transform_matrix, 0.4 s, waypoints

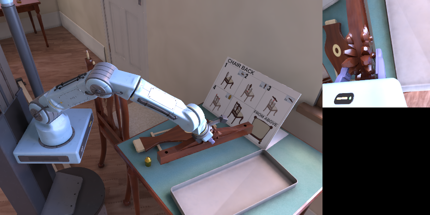R 762 -150 874, 51 23 -83, 43 -90 1, 47. Base. Camera 568 -906 1645, -1 78 -62, 100 1 0
matrix: 0.746 0.425 0.512 0.762 0.356 -0.905 0.233 -0.150 0.562 0.008 -0.827 0.874; gripper: 0.047
base: 0.000 0.000 0.000

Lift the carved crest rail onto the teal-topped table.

matrix: 0.747 0.425 0.512 0.762 0.354 -0.905 0.236 -0.150 0.563 0.005 -0.826 0.822; gripper: 0.038
base: 0.000 0.000 0.001
